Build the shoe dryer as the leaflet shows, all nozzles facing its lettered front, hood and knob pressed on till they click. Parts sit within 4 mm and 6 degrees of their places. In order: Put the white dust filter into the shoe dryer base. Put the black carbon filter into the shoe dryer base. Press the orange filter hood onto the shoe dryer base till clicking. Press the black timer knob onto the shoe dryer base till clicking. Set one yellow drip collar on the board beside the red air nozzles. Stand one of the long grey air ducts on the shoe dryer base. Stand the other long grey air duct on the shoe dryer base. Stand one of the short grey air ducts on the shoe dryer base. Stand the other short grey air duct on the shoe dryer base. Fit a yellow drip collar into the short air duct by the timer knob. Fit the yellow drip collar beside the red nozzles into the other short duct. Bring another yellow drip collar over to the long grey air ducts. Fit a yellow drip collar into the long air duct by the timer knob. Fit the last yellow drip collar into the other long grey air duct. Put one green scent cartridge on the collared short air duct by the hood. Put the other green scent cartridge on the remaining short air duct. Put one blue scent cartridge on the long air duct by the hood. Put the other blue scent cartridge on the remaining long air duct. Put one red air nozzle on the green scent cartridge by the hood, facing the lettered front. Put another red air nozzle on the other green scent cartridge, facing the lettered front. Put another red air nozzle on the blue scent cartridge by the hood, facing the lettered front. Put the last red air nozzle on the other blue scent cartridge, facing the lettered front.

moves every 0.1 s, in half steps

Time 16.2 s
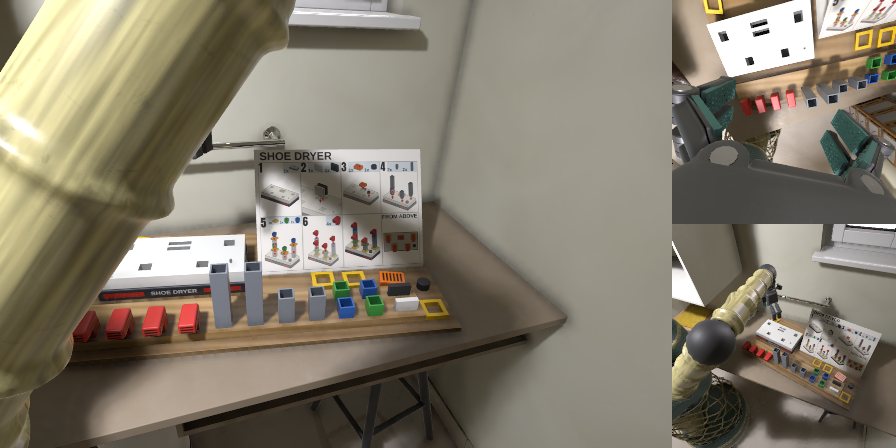C530 R432568421500600500595500469112e493489319

hold
R500498500
R500490500e500490500
R500478500e500478500
R497468499e500466500
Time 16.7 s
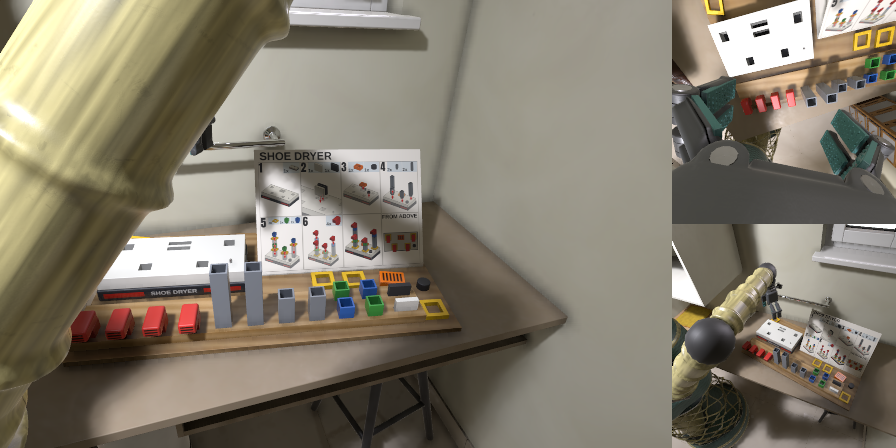C530 R432566421500600500595500469112e493487319

R497460499e500460500
R500454500e499458498
R500448500e498458497
R499454498e499460498
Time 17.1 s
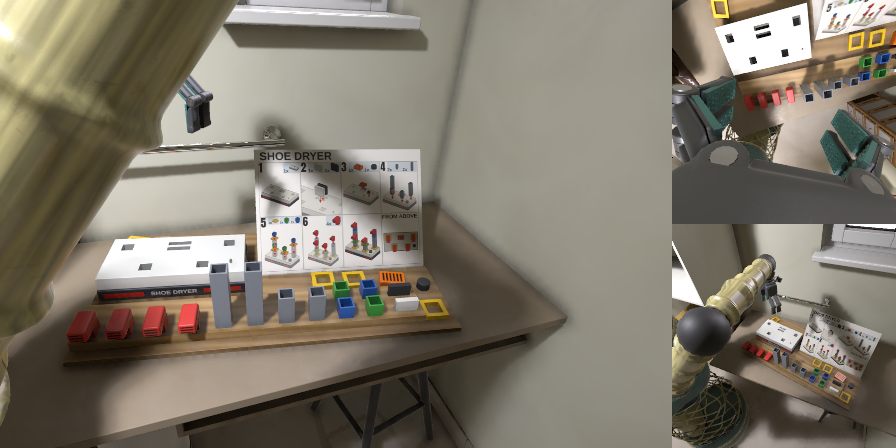C530 R432556421500600500595500469112e492478318

R498458501e500460500
R498464501e501460502
R500462500e500458500
R500460500e500458500
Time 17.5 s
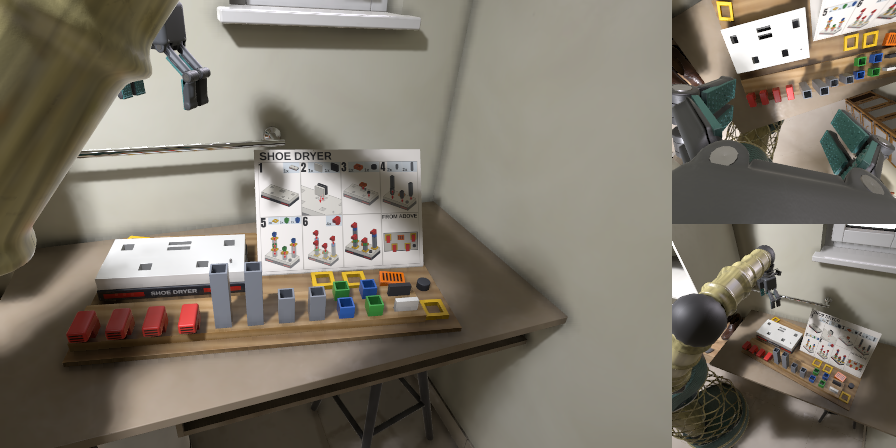C530 R432547421500600500595500469112e492469318

R499456498e500458500
R499456498e500458500
R500456500e500458500
R498460501e500458500
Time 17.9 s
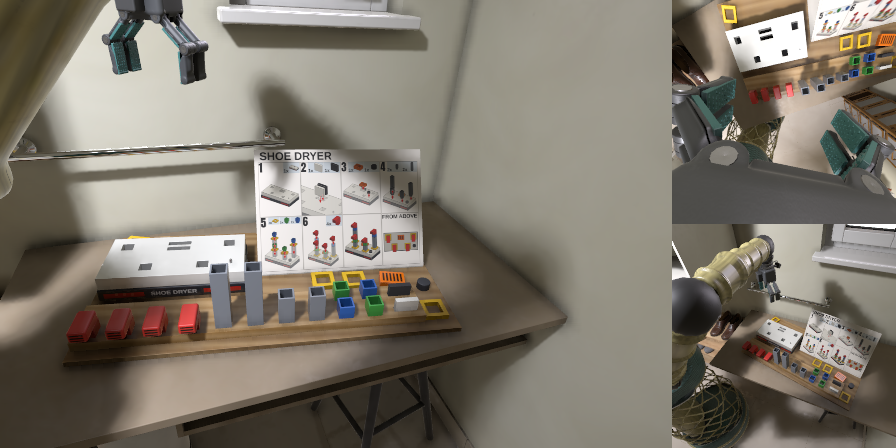C530 R432537421500600500595500469112e492460318

R498462501e500460500
R500460500e500460500
R500460500e500460500
R499458498e500460500
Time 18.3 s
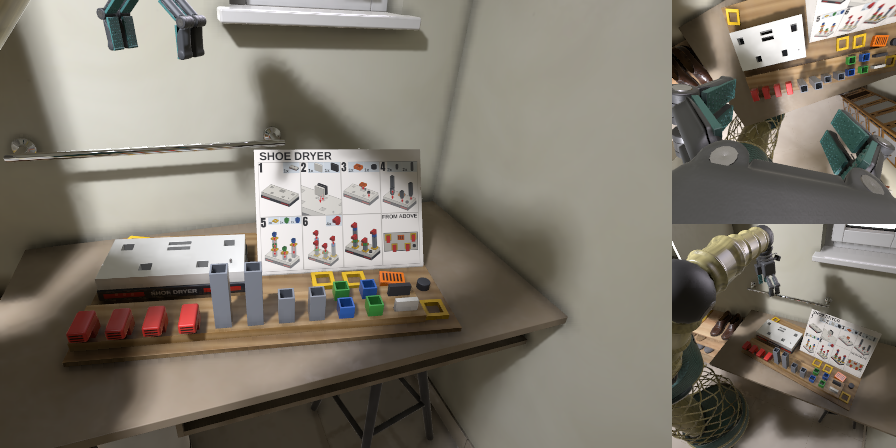C530 R432528421500600500595500469112e492451318

R497460499e500460500
R498460501e500460500
R500462500e500460500
R500462500e500460500
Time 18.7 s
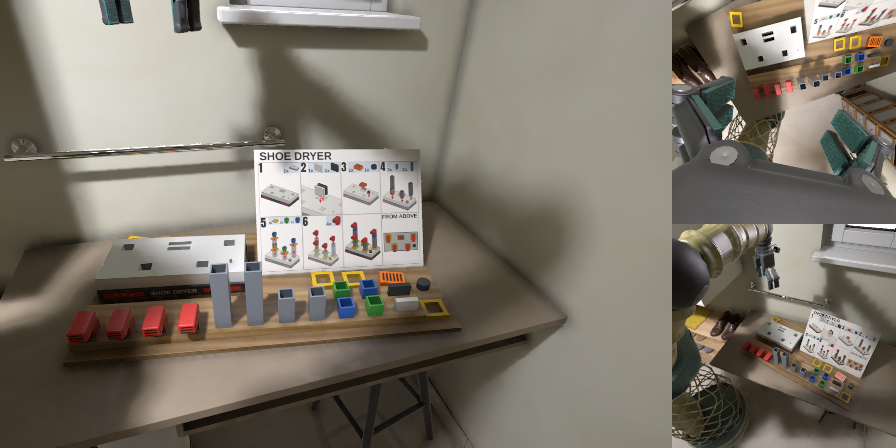C530 R432520421500600500595500469112e492442318

R500464500e501462502
R500474500e502466503
R497486499e502478503
R498494501
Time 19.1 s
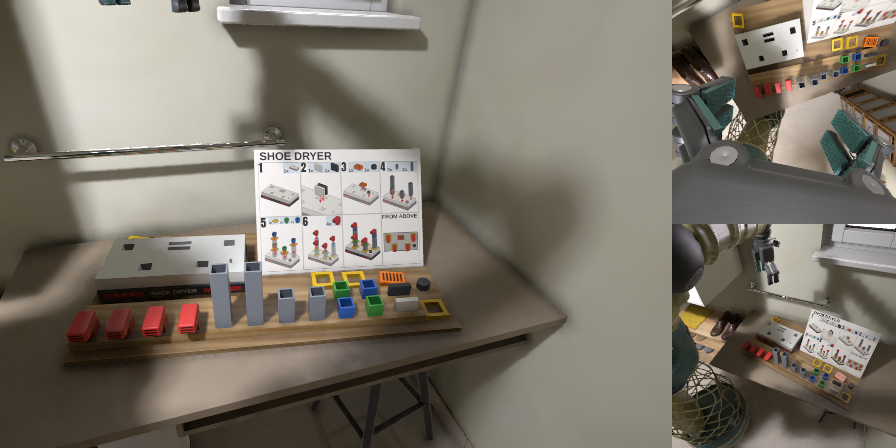C530 R432514421500600500595500469112e493435319

R500498500
hold
hold
hold
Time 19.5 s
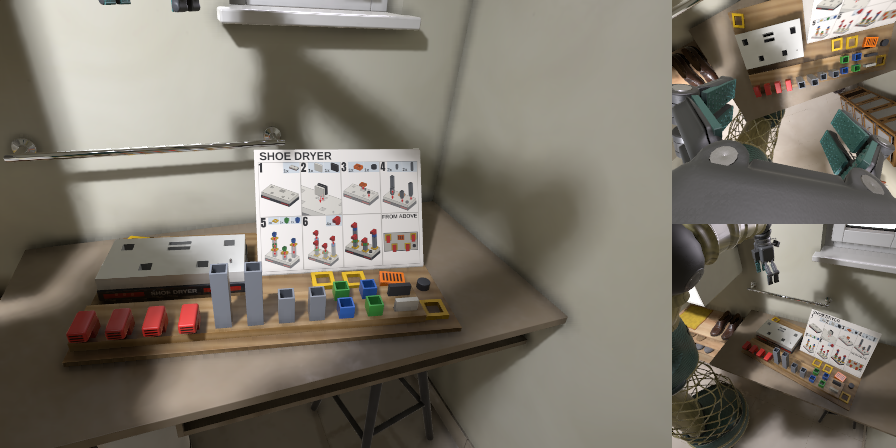C530 R432514421500600500595500469112e493435319

R512508499500500500460
R527522497500500500460
R547538495500498500460
R565550492500494500463e545530489
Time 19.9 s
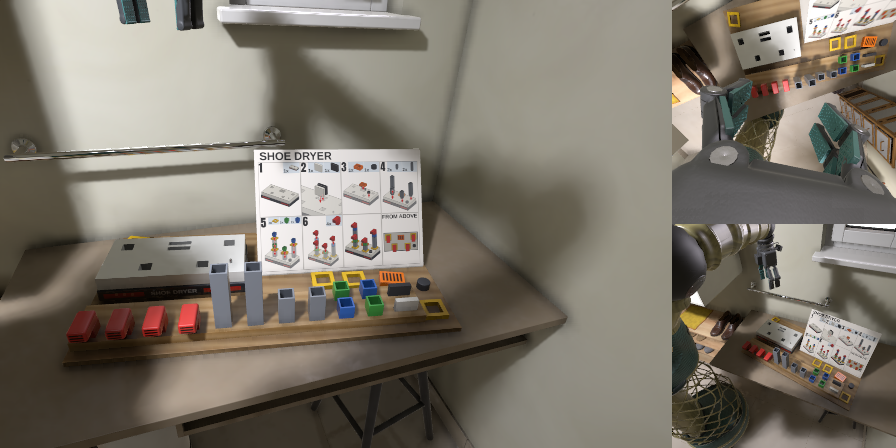C530 R436517420500600500595500470086e496437317

R577560492500490500500e558540485
R581564491500488500500e556544484
R583568490500488500500e555546482
R581566488500488500500e553546481
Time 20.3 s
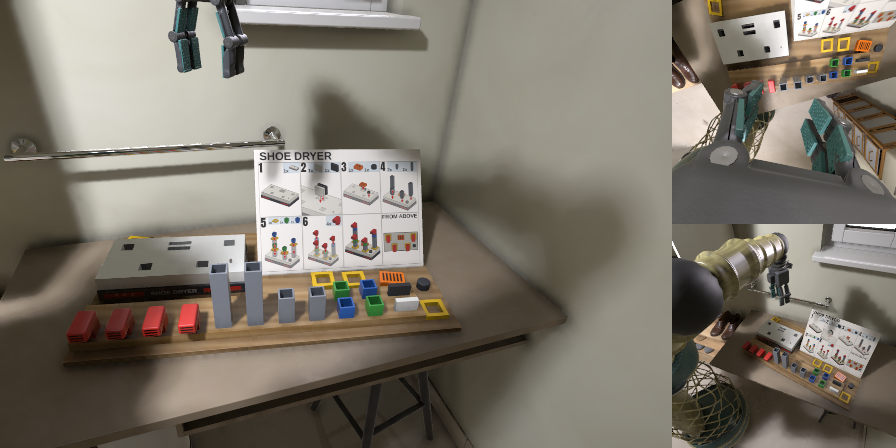C530 R456533418500600500598501478062e509447314

R581566488499488498500e550546481
R581566491499488498500e548546482
R581566491502488499500e546546479
R583566490502488499500e543548478
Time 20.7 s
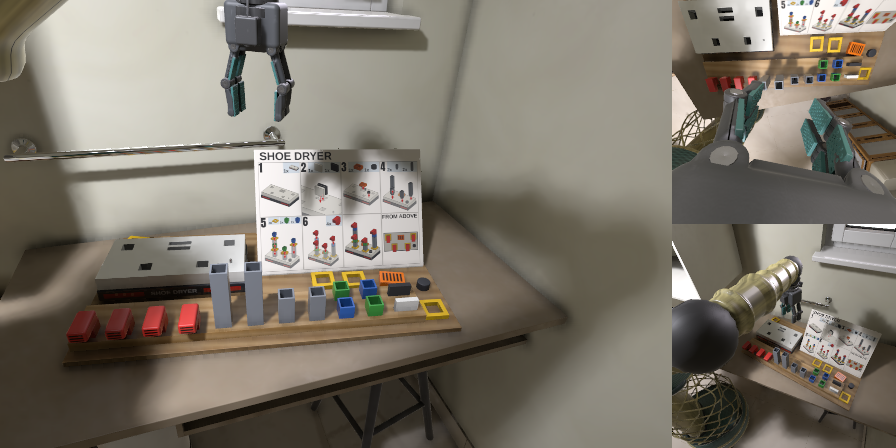C530 R474548416500600500599500487062e520457309

R581566488500488500500e541550479
R583566490500488500500e540548480
R581566491499488498500e537548483
R583568490501488497500e534548482
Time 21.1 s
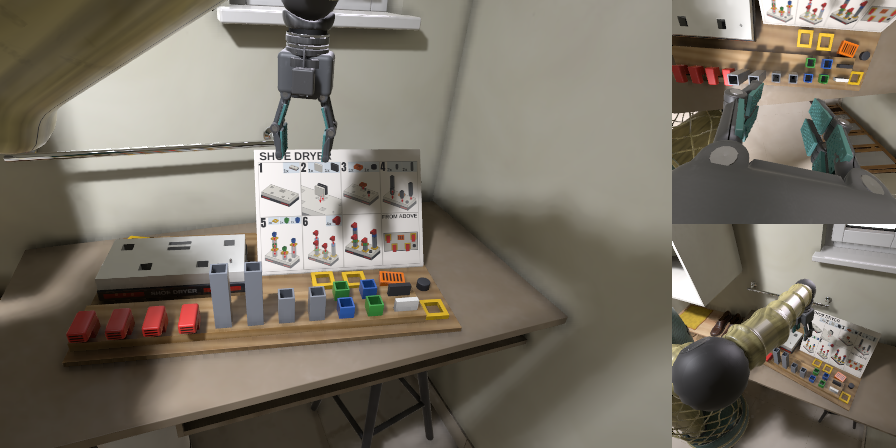C530 R493563414499600500600501497062e529469305

R583566490502488499500e531548482
R583566490500488500500e529546483
R581566491500488500500e527546487
R581568491501488497500e526546485
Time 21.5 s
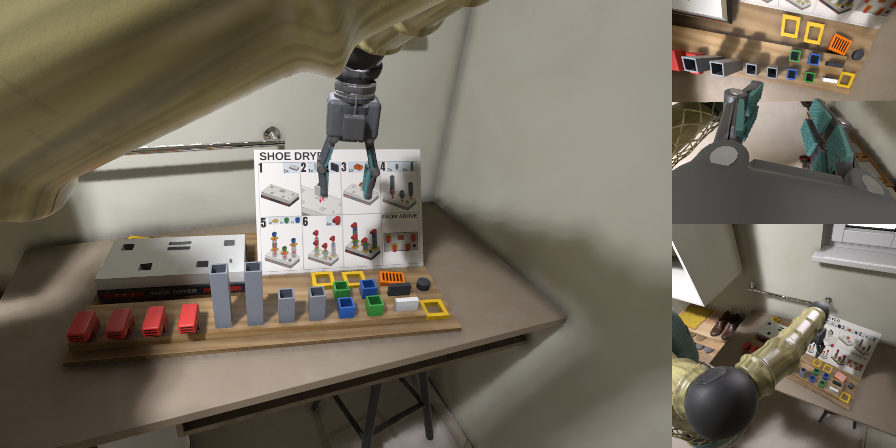C530 R511578412499600500600501506062e536479301

R583566490501488497500e523546487
R581564488500488500500e521544488
R581564491500488500500e519542492
R575560493501490497500e516538494
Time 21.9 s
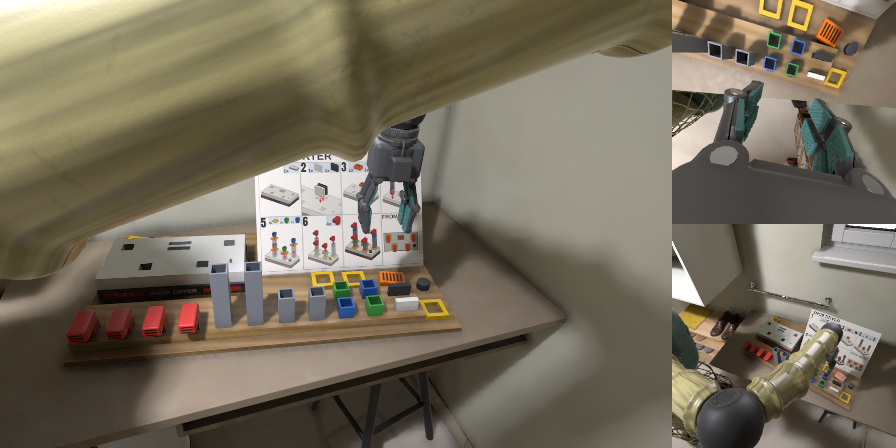C530 R530593410499600500599501515062e541489299

R563552494501494497500
R552540494502496499500
R535526495
R522518497
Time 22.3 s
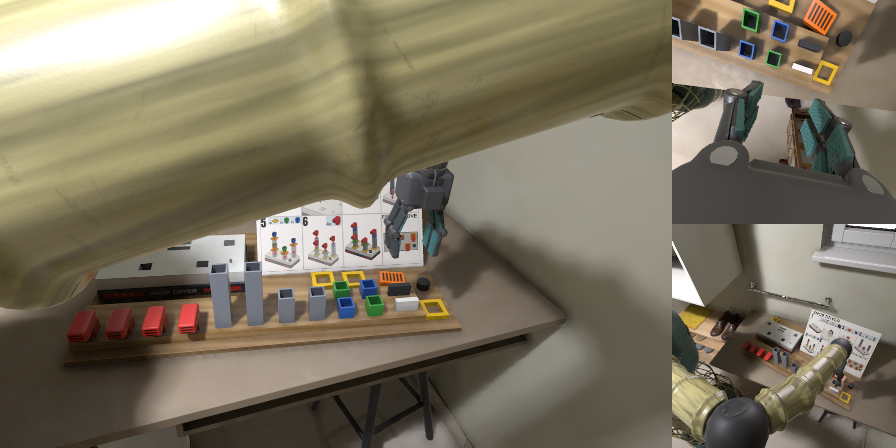C530 R542602409499600500598501519062e543495299

R509508499
hold
hold
hold
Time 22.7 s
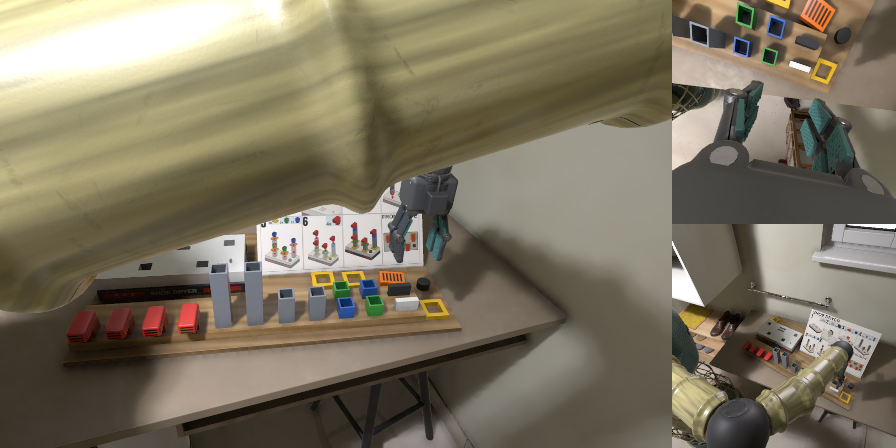C530 R543604408500600500598500519062e543496299

hold
hold
R497498502
R496496501
hold
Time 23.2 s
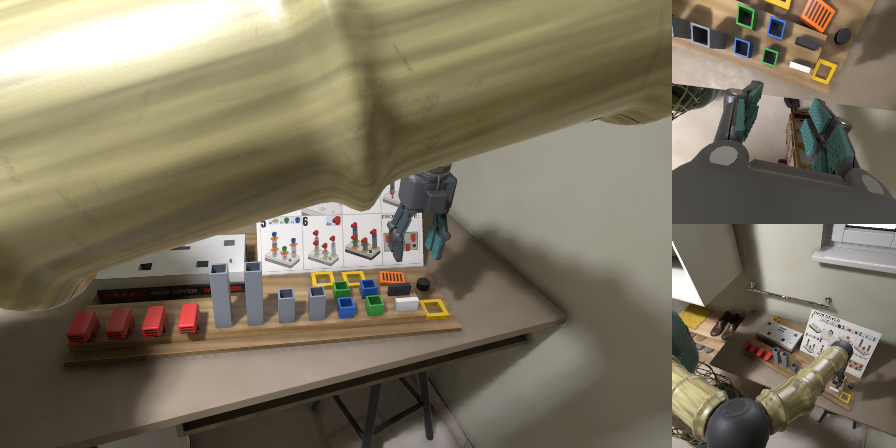C530 R543603409500600500598500519062e543495299

hold
hold
R501514509
R502530518
R504552531e497520546
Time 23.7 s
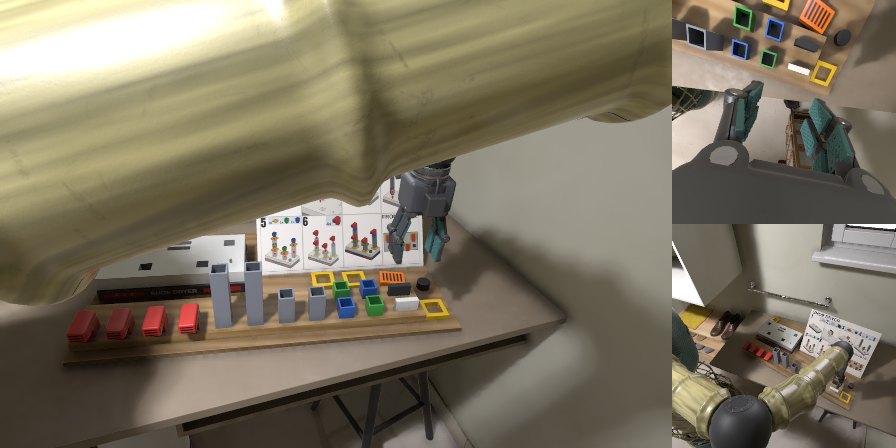C530 R543605410500600500598500519062e542496302

R508572540e495530561
R511584545e490534572
R510588547502500499500e489540573
R507582539e491542562
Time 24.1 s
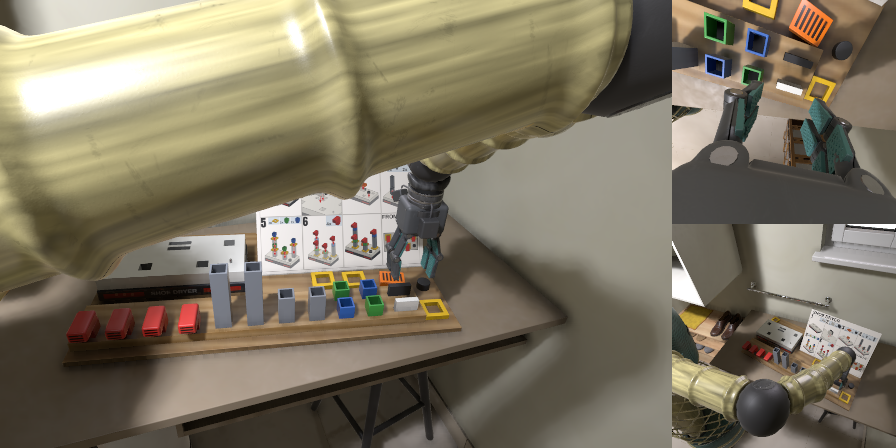C530 R546624420500600500598501519062e540504317

R505570528e492536549
R503552515e495530532
R500536507
R499520503
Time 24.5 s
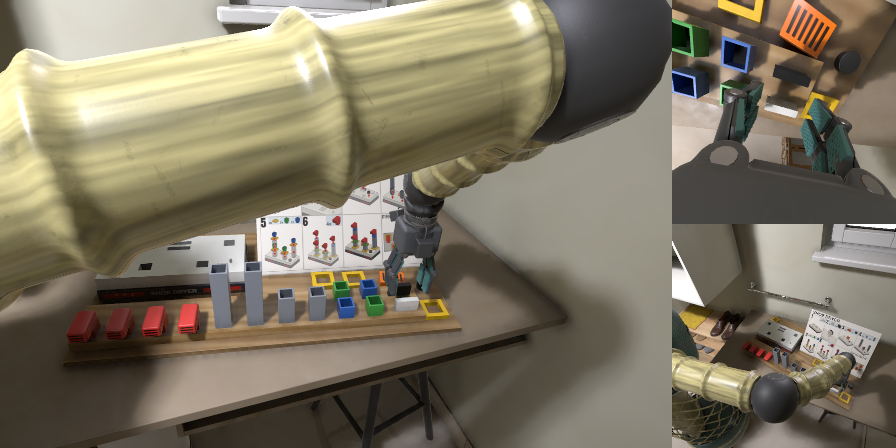C530 R546637424500600500598500519062e539510325

R498508501
hold
hold
hold
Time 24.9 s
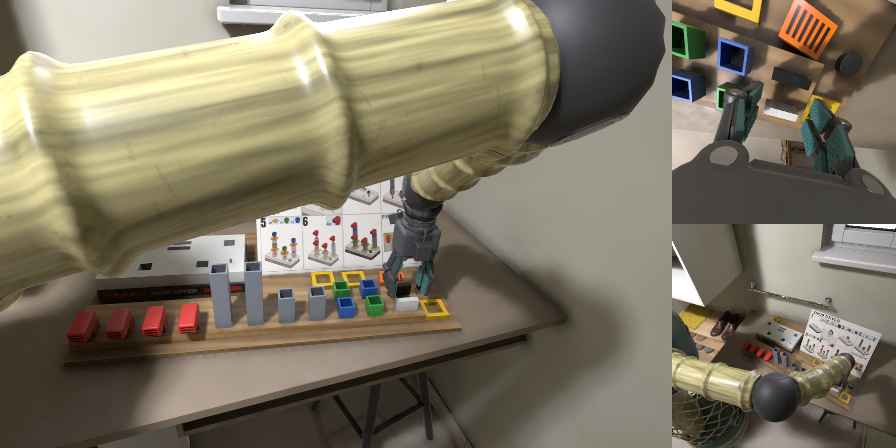C530 R546638424500600500598500519062e539511326

R499508498
R499518498
R497524499
R498522501
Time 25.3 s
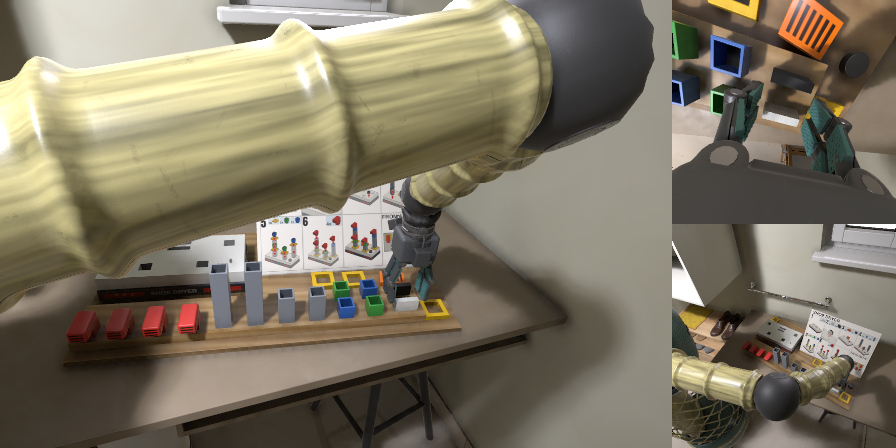C530 R546642424500600500598500519062e539512327

R499518498
R499514498
hold
R498500501
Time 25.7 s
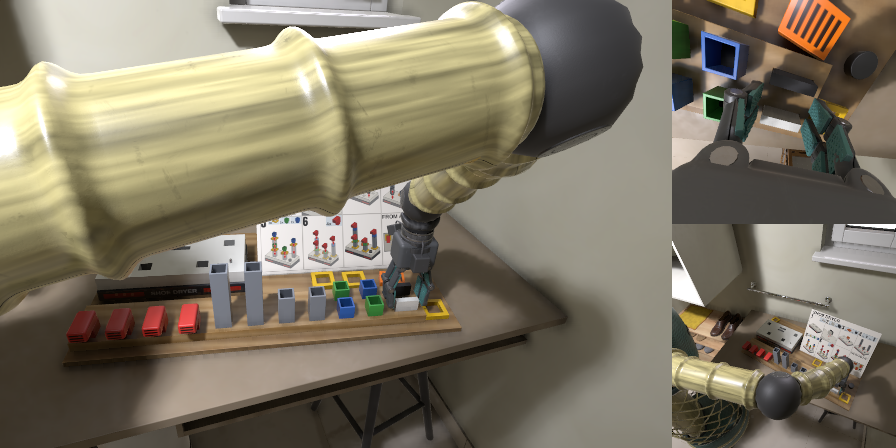C530 R546645424500600500598500519062e539514328

R498498501502500499483
hold
hold
hold
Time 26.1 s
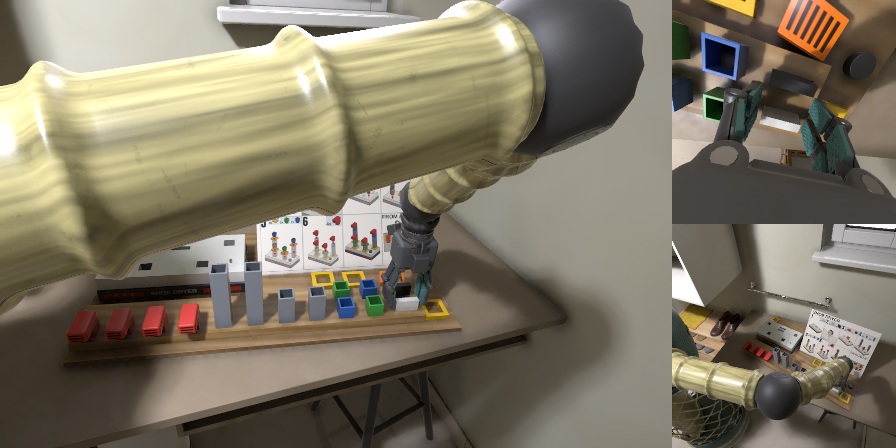C530 R546645424500600501598500519062e539514328

hold
hold
hold
hold
R499498498500500500493
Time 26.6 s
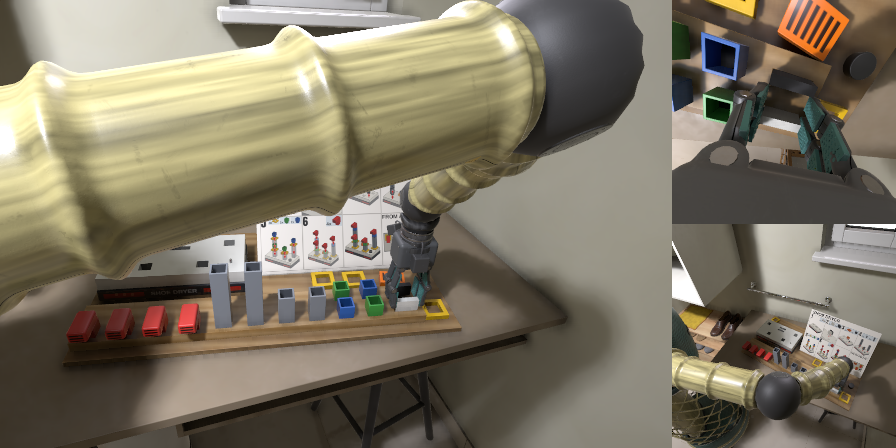C530 R546645424500600501598500519049e539514328

R499498498500500500504
hold
hold
hold
hold
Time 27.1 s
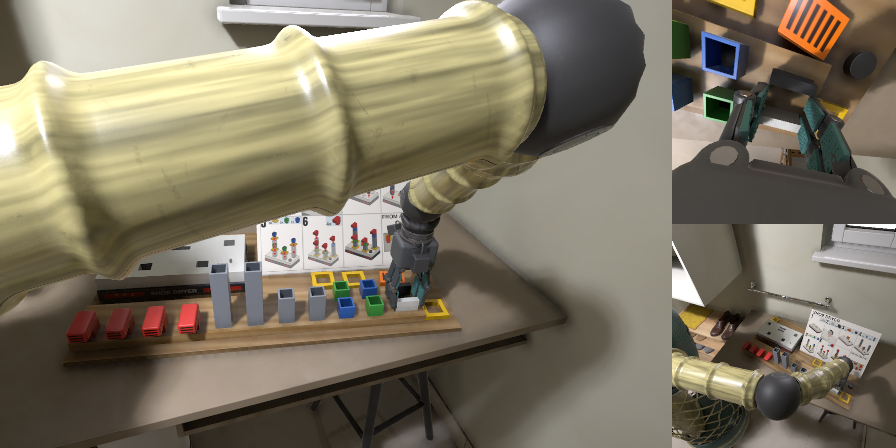C530 R546645424500600501598500519049e539514328

R498486501
R498472501e502488489
R498460501e504488485
R497452499
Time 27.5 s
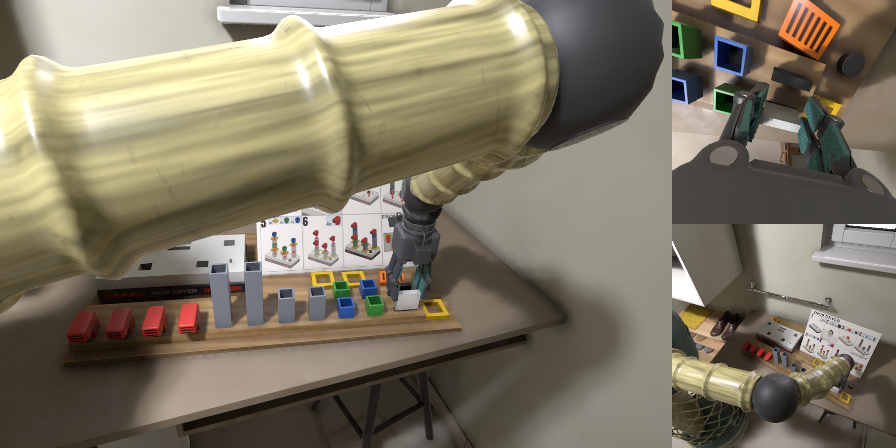C530 R546640424500600501598500519049e539512326

R489434502
R477420506
R453420510e493456490
R431430515e488458501
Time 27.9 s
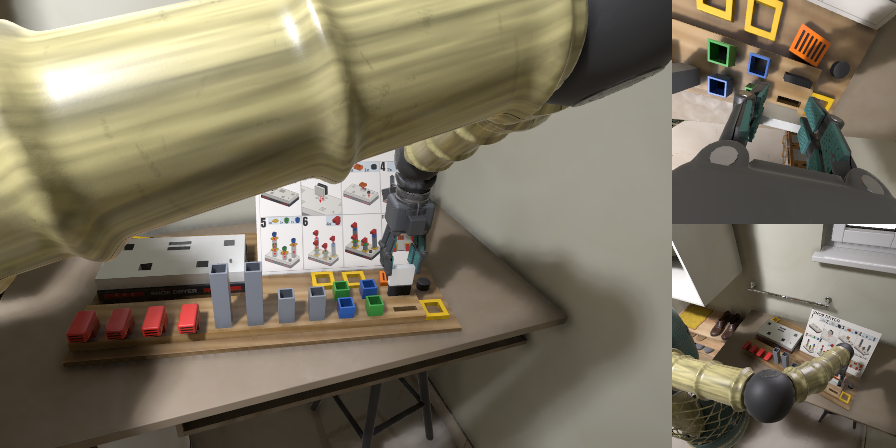C530 R541624425500600502598499519049e539503322

R412450520e482464517
R402470523e479470529
R399488522e475476541
R396496524e472480548
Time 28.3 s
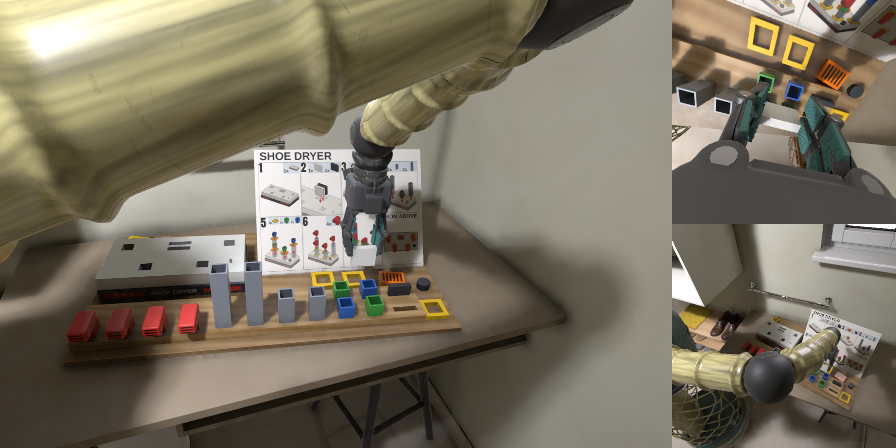C530 R518617430501600501598499519049e534495328

R396502524e470484549
R396502524e469486550
R397502523e465486552
R395502523e462486555
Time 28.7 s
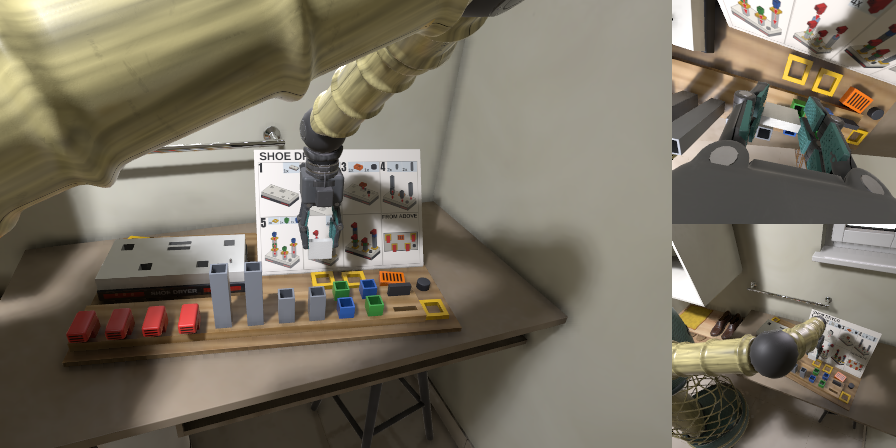C530 R495617436501600501598499519049e526492339

R397502523e460488556
R397502523e457492558
R396502524e453488556
R395502523e450492558
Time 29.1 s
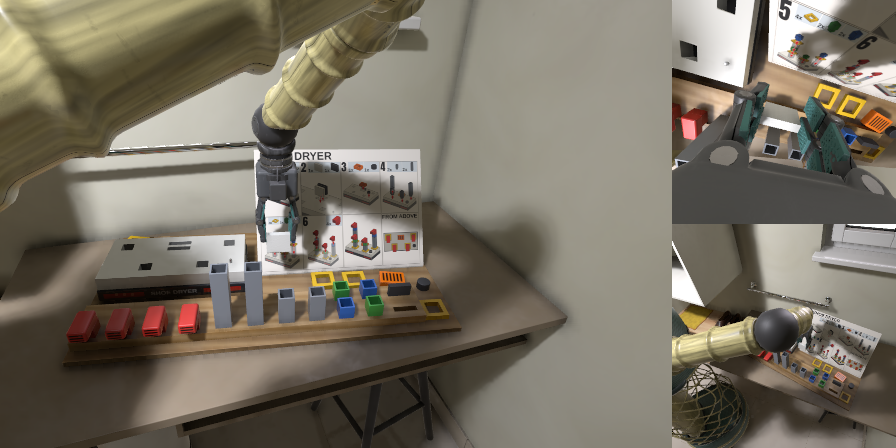C530 R472618441500600501598499519049e517489352

R397502523500500500500e449494556
R397502523e444494557
R397502523e443496555
R397502523e442498554
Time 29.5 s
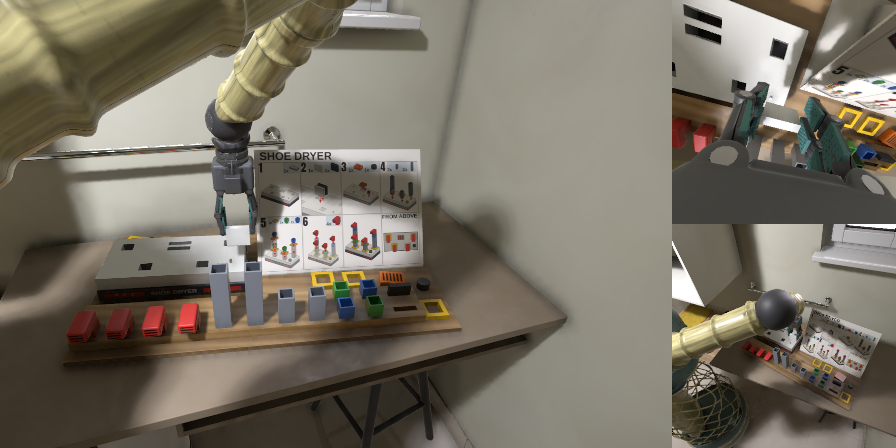C530 R449619446501600501598499519049e504487365

R397502523e439500553
R397502523e436502552
R397504523e434504552
R402508523e436508548
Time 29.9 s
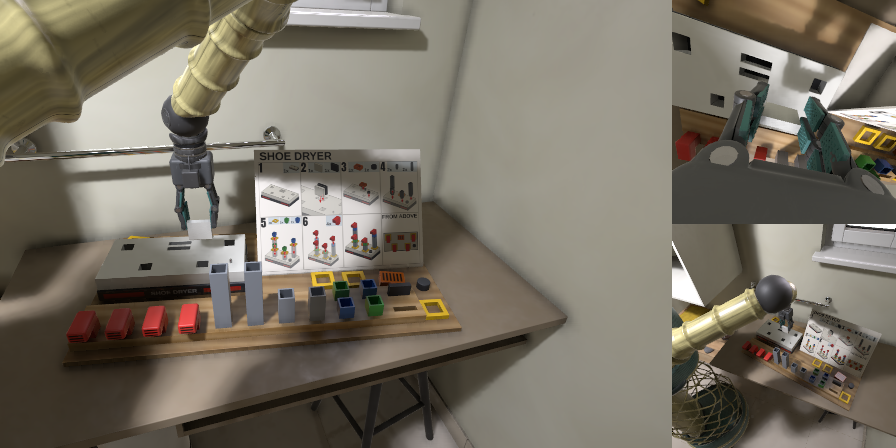C530 R427620451501600501598499519049e490488377

R416516518e443514544
R435526515e454518536
R462530509e471520525
R483528504e486518514
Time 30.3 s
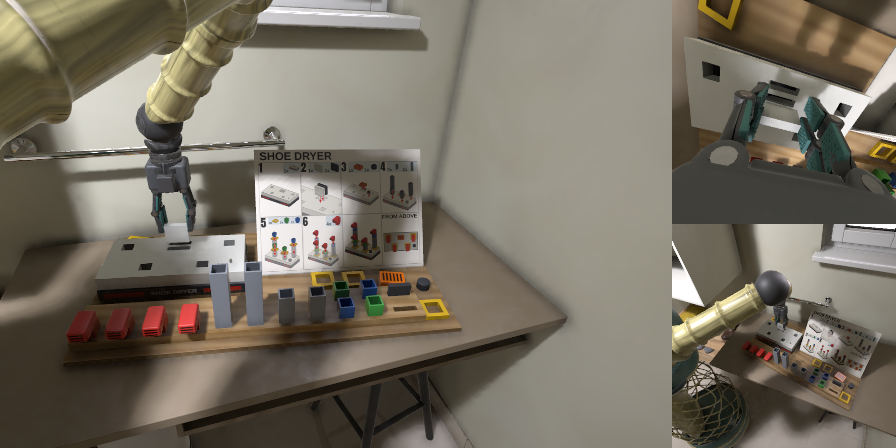C530 R415625454500600500598500519049e479491385

R496518501e496512508
R500508500e499506503
Re498500501
hold
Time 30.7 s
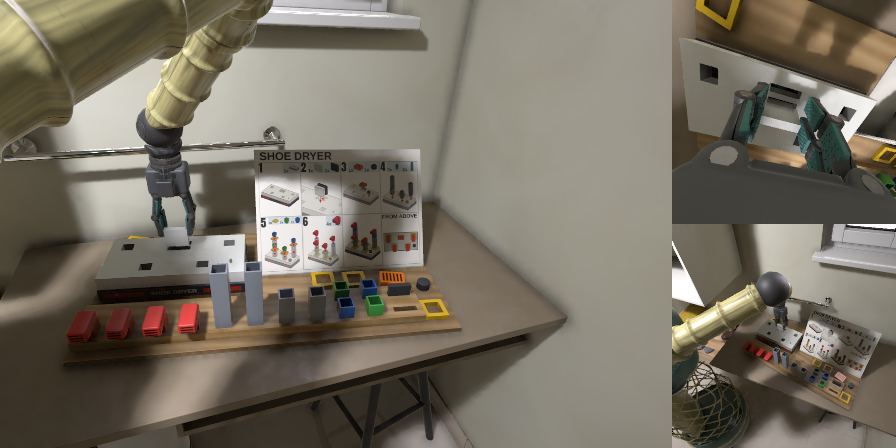C530 R415627454500600501598500519049e478493386

R500500500
hold
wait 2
R502500499
hold
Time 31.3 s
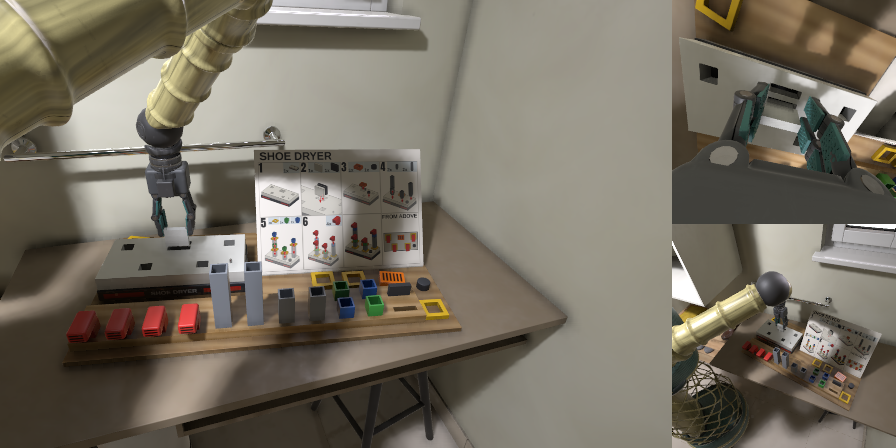C530 R415627454500600501598500519049e478493386

hold
hold
hold
R498502504
R498506504
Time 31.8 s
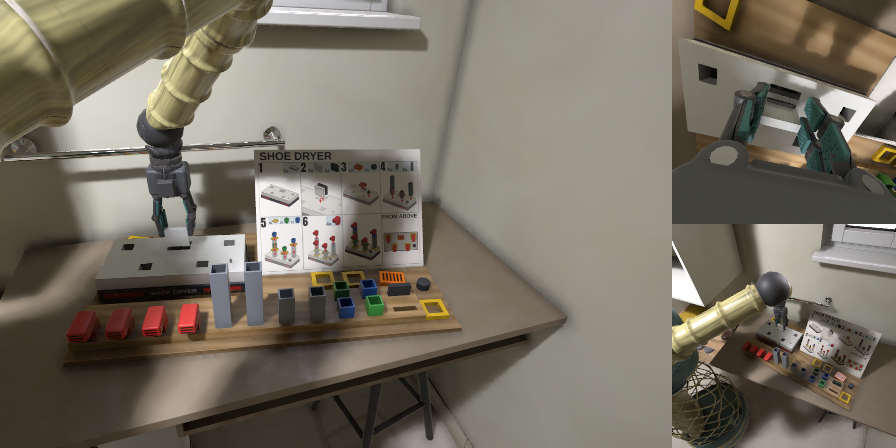C530 R415628454500600501598500519049e478493386

R498510504
R498512501
R499510498e502512503
R500510500
